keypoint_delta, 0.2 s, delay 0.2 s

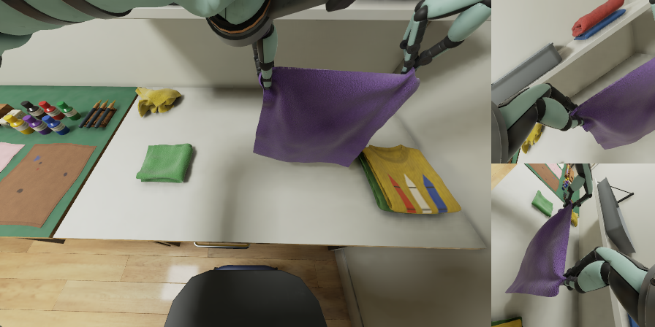R 251 130 262, 18 98 12, -81 8 58, 0, tips 12 35 104, 19 40 105, 4 31 101. L 36 152 265, 25 96 10, 1 10 -99, 0, tips 11 -30 105, 18 -41 105, 3 -39 105. Base. Head 0 41. Camera 1225, 0 84 54, 100 0 0

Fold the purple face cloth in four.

R505508500505499496504500495t507538474i494471481m501493496 L511485495487502500487502500t505469485i497520489m501508495 B500500500 E500500
